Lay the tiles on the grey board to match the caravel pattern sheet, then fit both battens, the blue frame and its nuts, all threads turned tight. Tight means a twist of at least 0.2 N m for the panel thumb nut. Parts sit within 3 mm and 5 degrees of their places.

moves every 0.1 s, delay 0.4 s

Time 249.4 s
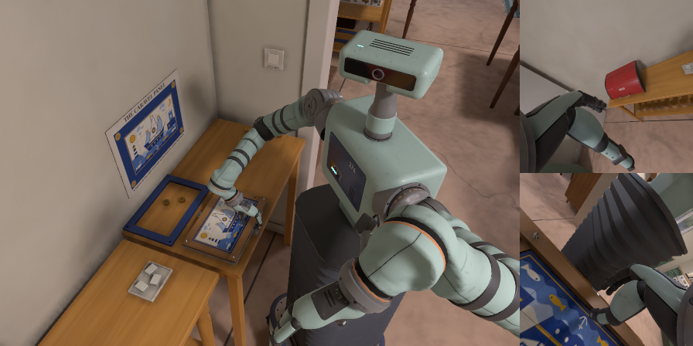C544 R489762454498600497593501464036t512515604i517564606m503563605e503710524 L514629303500600500595500531080t513510603i518411604m503410605e598625307

R488498466503500504500e488503465
R492499476502500504500
R496501487
R498503496
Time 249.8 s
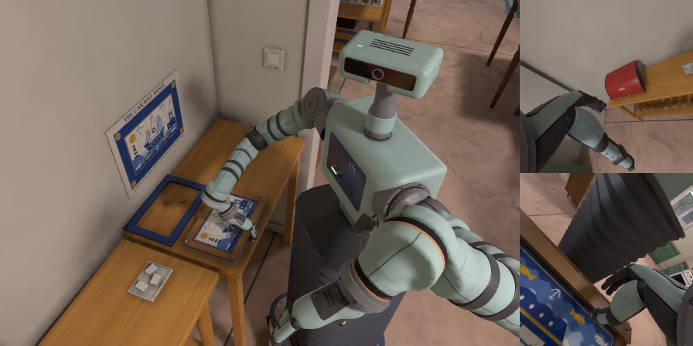C544 R483762439492600501593508463036t512515604i517564606m503563605e496711511 L514629303500600500595500531080t513510603i518411604m503410605e598625307

R500506500
R500507501
R500504501
hold
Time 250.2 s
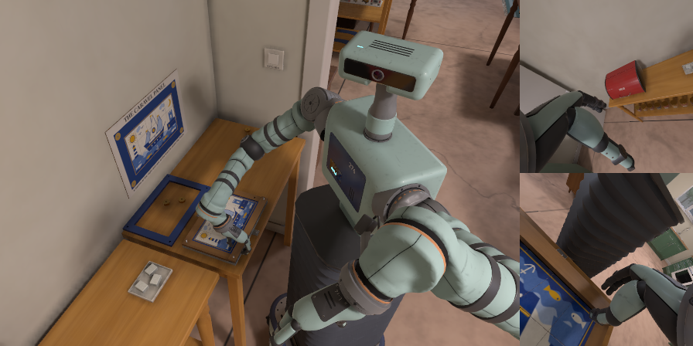C544 R479763430488599504592512463036t512515604i517564606m503563605e492712500 L514629303500600500595500531080t513510603i518411604m503410605e598626306

hold
hold
Rt500503500i500496500m500497500
R501499501t500505500i500494500m500495500
